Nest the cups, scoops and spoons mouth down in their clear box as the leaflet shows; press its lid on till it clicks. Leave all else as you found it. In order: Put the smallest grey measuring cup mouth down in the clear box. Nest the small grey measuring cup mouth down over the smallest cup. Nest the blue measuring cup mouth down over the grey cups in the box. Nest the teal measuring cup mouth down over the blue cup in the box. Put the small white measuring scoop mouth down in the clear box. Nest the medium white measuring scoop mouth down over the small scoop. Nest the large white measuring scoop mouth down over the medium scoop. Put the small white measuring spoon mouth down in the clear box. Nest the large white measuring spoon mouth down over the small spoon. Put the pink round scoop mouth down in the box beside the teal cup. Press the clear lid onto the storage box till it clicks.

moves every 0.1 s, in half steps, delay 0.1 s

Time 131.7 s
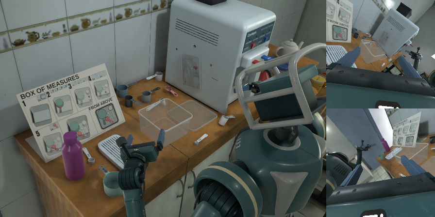C536 R595674513407507464467528590110e663727487 L498678448518506598591461486110e509725343

hold
B502500495
B507501483
B514502466
B521503451
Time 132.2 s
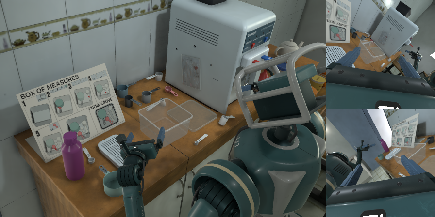C536 R598674514405508469472528592110e665727485 L499677455523506597590461481110e504725350

B525504440
B527504434
B528503433
B526503438
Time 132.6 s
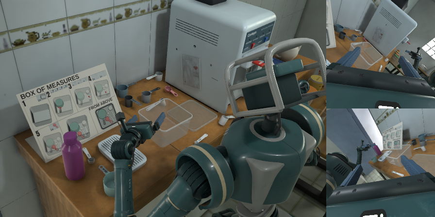C536 R610674520401508488490528595110e670727478 L501678481541506591585461464110e486725377

B523503445
B517502458
B510501475
B503500491
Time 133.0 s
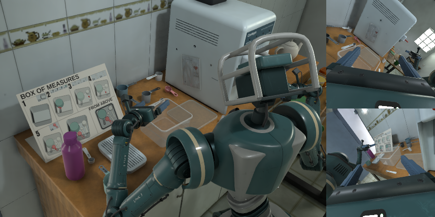C536 R619674523400508500502528596110e673727474 L506678498553507585579460454110e478725394

hold
hold
hold
hold
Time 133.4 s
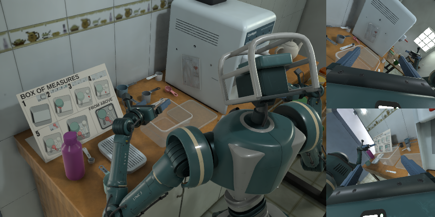C536 R620674523400508501503528596110e674727473 L506678498553507585579461453110e478725397

hold
R493498496495500503460 L498486508496496501460
R484496490490498506460 L493470519491492502460
R469496482483496510460 L490450533485488502460
R460494478478494513468 L487432542481484503460
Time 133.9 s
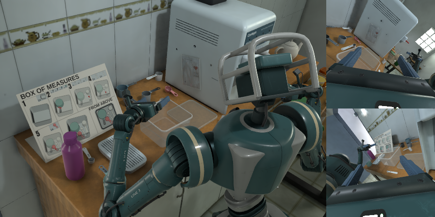C536 R618674521400506500502531595100e673727472 L506674500550510586581460457099e473722400

R454492476476494515500 L484426548479480503460e434414593
R452492476473496516500 L480430549477476502461e455420606
R452492476473496518500 L479446550476476504500e475428603
R451490473473494518500 L481464553474476504500e487428594
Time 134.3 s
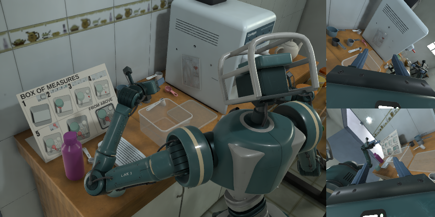C536 R608672516400494496494548588068e669731468 L503660510538525589587456476063e460704420

R449490473471492518500 L480484555472474503500
R448492477471494518500 L480500555472474505500
R440494491471494518500 L480506557472474505500
R434498508471494518500 L480508555472474503500
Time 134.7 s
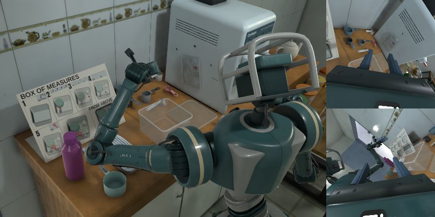C536 R597670510402479494482564575068e663735463 L498655523519545587590457502042e458690438

R427500527471494516500 L480508555472476503500
R422502542473494516500 L480506555472476505500
R417504552473496516500e436514534 L482506555472474505500
R416506555471496516500 L483506553472474503500
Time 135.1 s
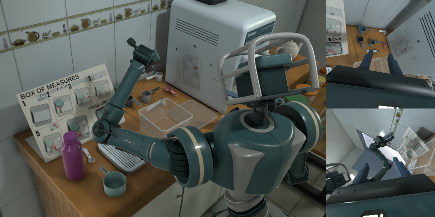C536 R581669515406465495469575558068e654738466 L494657535501563578589464528042e463678452

R416506555471494516500 L481506551472476503500
R416506555471494516500 L481510551474476504500
R421504554473496516500 L484524548476478504500
R426504550476496515500 L486544540478480505500
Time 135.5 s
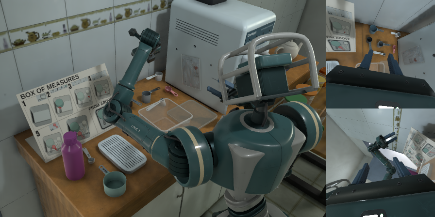C536 R561670529413451500455581537068e634740474 L489659548484579559581477554042e474665466

R443504539481498510500 L487570534483484504500
R460504527486498507500 L491592529485486502500
R480502514 L492604525487488503500
R494502507 L492608525487488503500
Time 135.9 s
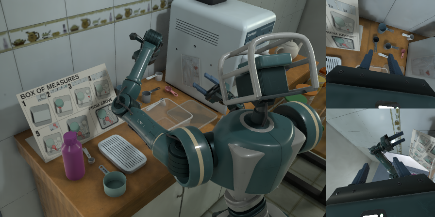C536 R549670536417445504447581525068e626739476 L487675555475586545574487566042e479669470

R500502502498502500500 L492608523487488501500
Re493500494 L494608523487488501500
R500500500500500500500 L493604521489490501500
L493596519489490501500
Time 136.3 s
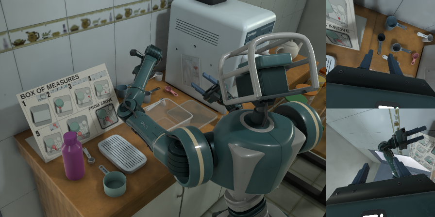C536 R549670536417445505448582525068e625739476 L485696560471589535569494573042e483674472

L494574515491492502500
L498546510495496503500
L499524506498498501500
hold
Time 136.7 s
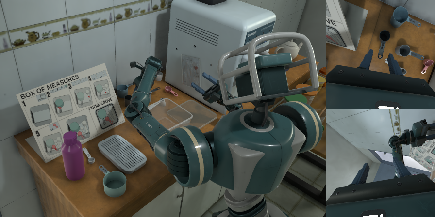C536 R549670536417445505448582525068e625739476 L484713563468591528564500576042e489678475

L500500500
hold
hold
hold
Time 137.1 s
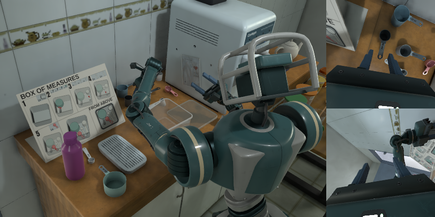C536 R549670536417445505448582525068e625739476 L484714563467591527564500577042e489678476

L500510502
L499522504
L500538508500502500500
L500550510500504500500
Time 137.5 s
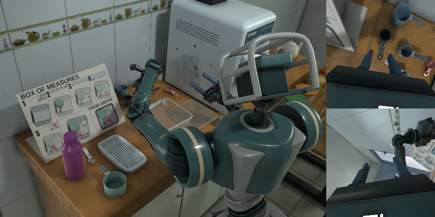C536 R549670536417445505448582525068e625739476 L484717564468591527564500577042e490679476

L498552510500504500500
L496546509500504500500
L492538508
L492530508
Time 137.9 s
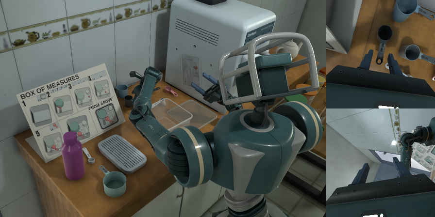C536 R549670536417445505448582525068e625739476 L484728566468591528567500575042e492683476

L494520507
L495512505
L495506503
L500502500
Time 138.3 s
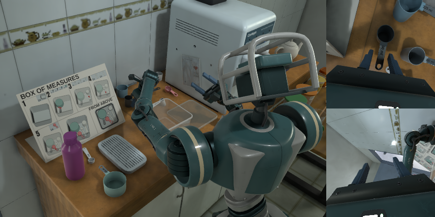C536 R549670536417445505448582525068e625739476 L482732568469591528567500575042e494683477

hold
L500500500500500500467
hold
hold
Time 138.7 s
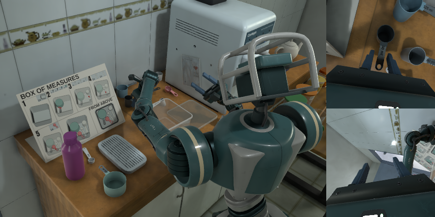C536 R549670536417445505448582525068e625739476 L482732568468591528567500575032e494684477

L500500500
hold
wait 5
L500498500
L500490500
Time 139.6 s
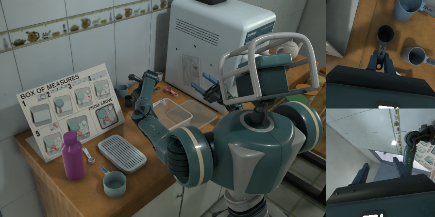C536 R549670536417445505448582525068e625739476 L482732568469591528567500575018e494683477

L500476500
L505458497502500499500
L512442493503502495500
L527434482507502487500
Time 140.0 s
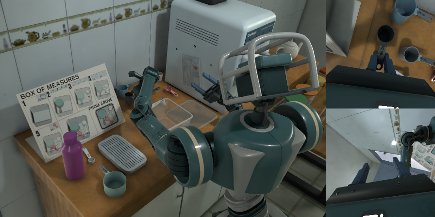C536 R549670536417445505448582525068e625739476 L483725567469591529567499574018e493682477

L542432471511504480500
L557436463515506473500
L566436457518508469500e458528463
L572436452518508467500
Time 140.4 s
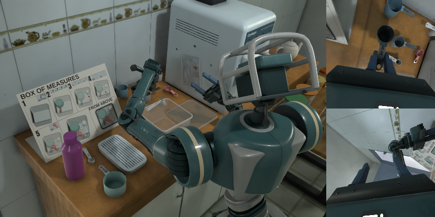C536 R549670536417445505448582525068e625739476 L493710560485591539568480571018e483683471

L570436451518508467500
L569436453518508467500
L571434454518508467500
L571434454516508467500
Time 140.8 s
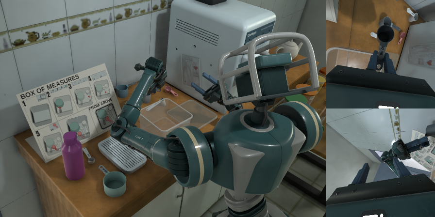C536 R549670536417445505448582525068e625739476 L510694548512584554563452561018e475690462

L572432452516508467500
L570432451518508467500
L572430452518508467500
L572428452518508467500e515526499
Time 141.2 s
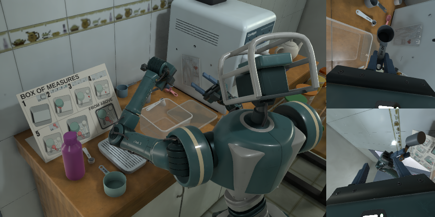C536 R549670536417445505448582525068e625739476 L523681538532572562554433551018e475693460

L570430451518508467500
L565434454518508469500
L558440459517508473500
L545454468514506479500
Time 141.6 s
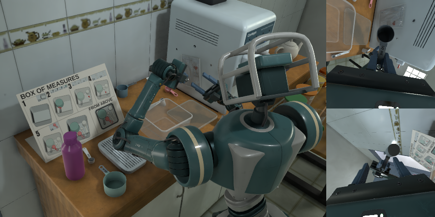C536 R549670536417445505448582525068e625739476 L539664527552551569537414536018e479698460

L530470481508504485500
L513486491
hold
L500500500
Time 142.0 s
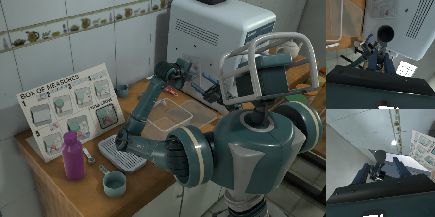C536 R549670536417445505448582525068e625739476 L543660524556545569532411533018e480699461

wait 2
R494498500
R485494501
R475486502500502502500
R465480502
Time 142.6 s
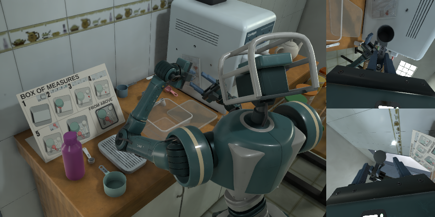C536 R546669536417444506447581525068e623738477 L543660524556545569532411533018e480699461

R461478501
R462476503
R473482502
R484488500
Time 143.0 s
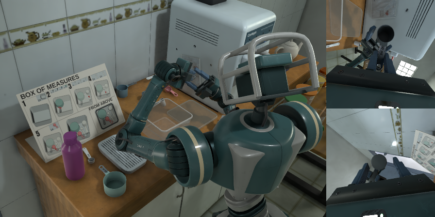C536 R539664537417444506447581525068e618736481 L543660524556545569532411533018e480699461

hold
hold
hold
R500500500500500500466
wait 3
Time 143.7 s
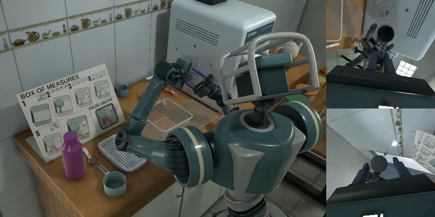C536 R538664537417444506447581525068e617736481 L543660524556545569532411533018e480699461

hold
hold
hold
hold
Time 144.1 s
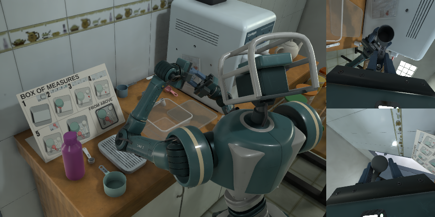C536 R538663537417444506447581525042e617736481 L542660524556546569532411533018e480699461

R500502502
hold
R500502502500500500492
hold
L500498498502500499524
hold
L500498500
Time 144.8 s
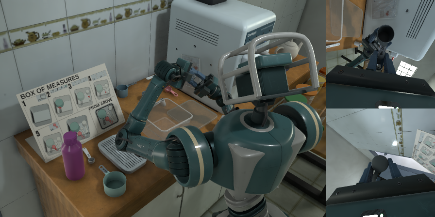C536 R538664537417444506447581525041e617736481 L543660524556545570531411533025e480699461

hold
hold
hold
R502502499 L497498495
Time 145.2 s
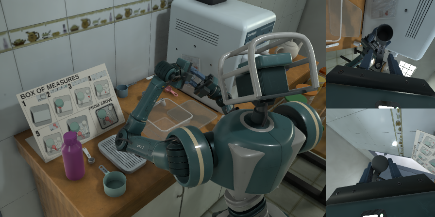C536 R538664537417444506447581525041e617736481 L543660524556545570531411532042e480699461

R507506498500500498500 L491492487
R507510498503500495500 L488480472
R503516495509498490500 L488466456
R496520491513496483500 L496452443
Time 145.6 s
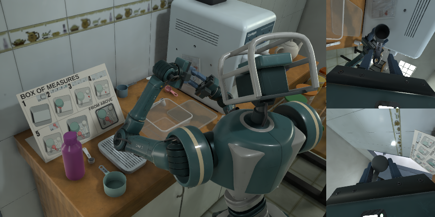C536 R539665536416446505449582526041e619736481 L541657519556545570531411532042e479698460

R486520490516496475500 L506442434
R478520488519496472500 L515438432
R476524490520496470500e520482542 L518438434e480424514
R476524490520494470500 L516448444e478430505
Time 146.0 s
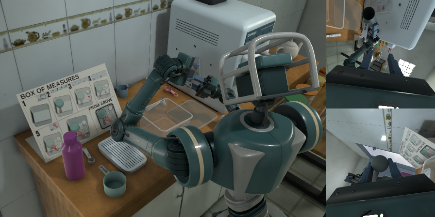C536 R535670534407463496464586536041e625734488 L542644505556545570531411532042e476688463

R478522490520494470500 L510464459e484448500
R478524490520496470500 L507480479e485468494
R478524490520496470500 L504492493
R478522490520496470500
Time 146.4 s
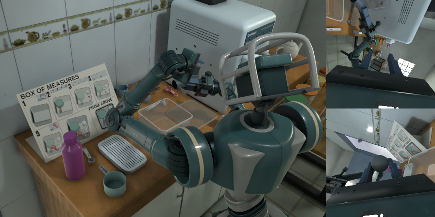C536 R530675532402486489482586548041e629729497 L544638498555545570531411532042e472676463

R479524493520496470500
R480524491519496472500
R480522491521494472500
R482522491522494470500
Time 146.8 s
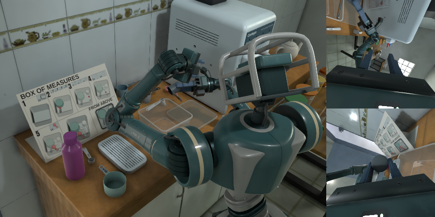C536 R524681530402513485501578563041e629720508 L544638498556545570531411532042e472675463

R481524493520496470500
R481524493520496470500
R481522493520496470500
R483522494520496470500
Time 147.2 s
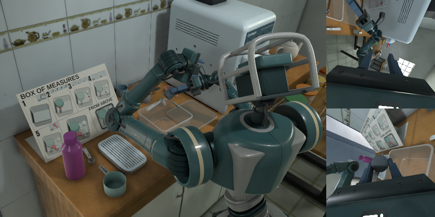C536 R521686528407534486513567573041e627714514 L544638498556545570531411532042e472675463

R483522492520496470500
R483522492520496470500
R483522494520494470500
R483520496519494472500
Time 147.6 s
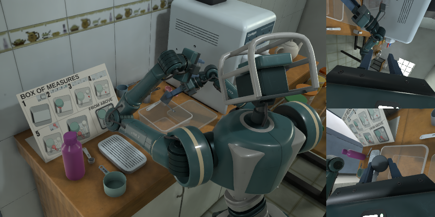C536 R517691527418556490525551583041e622705519 L544638498556545570531411532042e472675463

R484520496519496472500
R485520494520496470500
R485520494520496470500
R484520496520496470500
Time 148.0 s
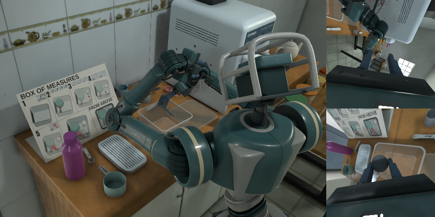C536 R513696525435576498531529591041e612694523 L544638498556545570531411532042e472675463

R484518496520496470500
R484516496519496472500e452470494
R486516497519496474500e454470493
R490514498516496477500
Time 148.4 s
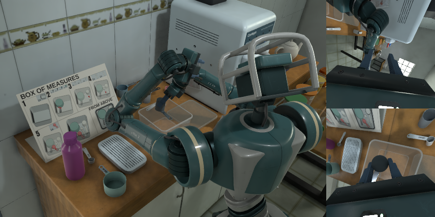C536 R510700525451587507533510594041e604688523 L544638498556545570531411532042e472675463

R494508499512498484500
R497504497506498491500
hold
R498500500
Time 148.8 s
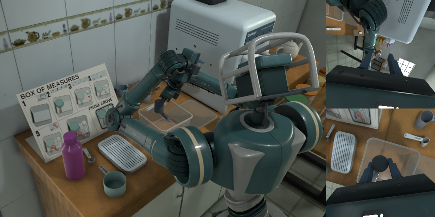C536 R508701524460591514531500595041e598683522 L544638498556545570531411532042e472675463

hold
R500500500
R496502501
R487508503
R479522503500498500500
R477538502500496498500
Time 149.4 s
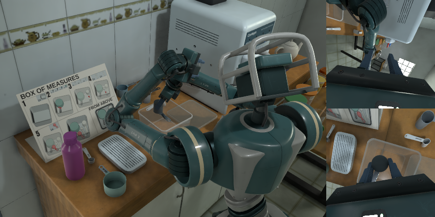C536 R506703525460591513531500595041e597684521 L544638498556545570531411532042e472675463

R481556501
R490570500
R498574500
R501572502
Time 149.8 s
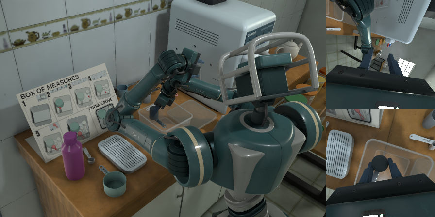C536 R503716525461591513530499596041e596690519 L544638498556545570531411532042e472675463

R502560500
R502546500
R500534500
R500526500
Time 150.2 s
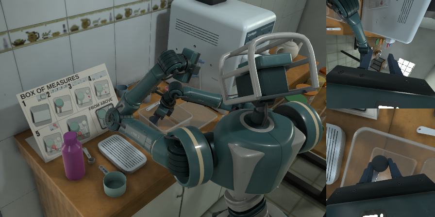C536 R503728525461591513530500596041e598695518 L544638498556545570531411532042e472675463

R500518500
R500512500
R500508500
hold
